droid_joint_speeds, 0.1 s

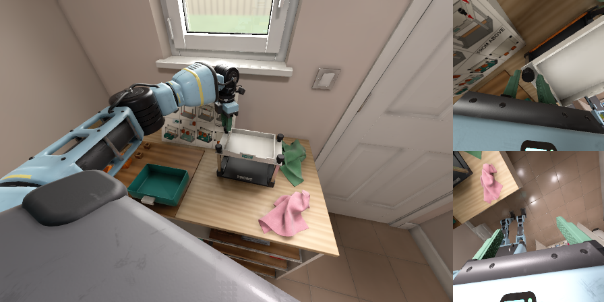R joints 149 58 -88 112 -55 113 -118, 350 -289 458, 1 1 -100, 0 -100 -1, 110. L joints 108 28 -84 51 -94 92 168, 648 294 196, 1 -1 -100, -56 -83 0, 33. Torso joints 461. Base. Head 27 44. Camera 152 38 582, 64 33 -70, 46 -89 0

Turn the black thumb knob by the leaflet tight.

[0.00, 0.00, 0.00, 0.00, 0.00, 0.00, 0.00, 0.00, 0.00, 0.00, 0.00, 0.00, 0.00, 0.00, 0.00, 0.87, 0.000, 0.000, 0.000, 0.00, 0.00, 0.00]
